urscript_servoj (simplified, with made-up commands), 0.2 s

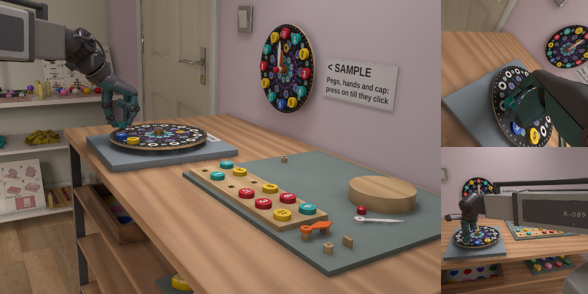R joints -40 82 94 -26 -53 43, 599 386 78, 1 -2 -100, 99 11 1, 23, tips 15 28 122, 24 66 123, 7 66 123, -8 28 65, -17 31 56. Torso joints 705. Base. Camera 137 -738 350, 55 79 -27, 82 -57 2
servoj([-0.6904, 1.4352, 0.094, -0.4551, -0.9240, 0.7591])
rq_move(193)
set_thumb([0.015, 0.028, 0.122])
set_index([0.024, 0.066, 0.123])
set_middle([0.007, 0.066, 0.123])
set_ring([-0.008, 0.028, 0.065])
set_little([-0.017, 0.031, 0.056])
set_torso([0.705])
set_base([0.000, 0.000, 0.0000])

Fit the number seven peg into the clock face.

servoj([-0.6939, 1.4268, 0.095, -0.4638, -0.9207, 0.7805])
rq_move(233)
set_thumb([0.017, 0.047, 0.115])
set_index([0.022, 0.054, 0.121])
set_middle([0.006, 0.056, 0.119])
set_ring([-0.008, 0.028, 0.064])
set_little([-0.016, 0.031, 0.057])
set_base([0.000, 0.000, 0.0003])
